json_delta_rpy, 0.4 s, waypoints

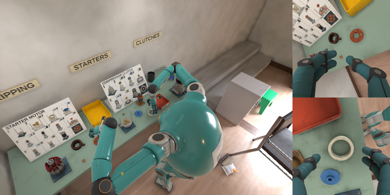R 352 -142 65, -1 0 -100, -87 49 1, 89, tips 0 -54 146, 12 52 147, -12 53 147. L 444 353 241, 55 16 -82, -61 -59 -53, 19, tips 0 19 145, 12 -17 146, -12 -17 146. Base. Camera -79 554 1087, 39 -56 -73, -82 -58 0

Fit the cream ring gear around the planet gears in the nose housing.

{"right": {"position": {"x": -1.0, "y": 0.5, "z": -47.6}, "rotation": {"roll": 0.0, "pitch": 0.1, "yaw": 0.0}, "thumb": {"thumb_x": 0.0, "thumb_y": -0.2, "thumb_z": 0.0}, "index": {"index_x": 0.0, "index_y": 0.4, "index_z": 0.0}, "middle": {"middle_x": 0.0, "middle_y": 0.3, "middle_z": -0.1}}, "left": {"position": {"x": 0.1, "y": -0.1, "z": -0.2}, "thumb": {"thumb_x": 0.0, "thumb_y": -0.4, "thumb_z": -0.1}, "index": {"index_x": 0.0, "index_y": 0.1, "index_z": 0.0}, "middle": {"middle_x": 0.0, "middle_y": 0.3, "middle_z": -0.1}}, "base": {"forward": 0.0, "left": -0.1, "turn_left": 0.0}}
